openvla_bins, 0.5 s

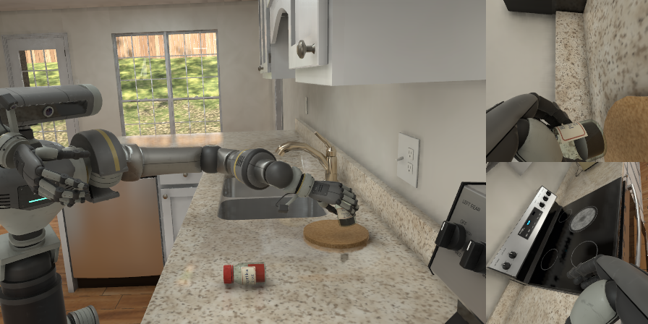R -280 15 687, 91 11 41, 27 59 -76, 81, tips 13 -10 103, 18 89 104, 3 90 105, -11 90 102, -24 88 86. L 270 132 1046, 65 55 52, -67 10 73, 39, tips 13 -13 105, 18 -65 105, 3 -65 105, -10 -62 102, -23 -61 92. Camera 446, -4 -98 -21

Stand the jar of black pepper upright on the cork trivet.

128 128 128 128 128 128 255 128 128 128 128 128 128 128 128 128 128 128 128 128 128 128 133 131 130 168 132 155 78 128 128 128 128 128 128 128 128 128 128 128 128 128 128 128
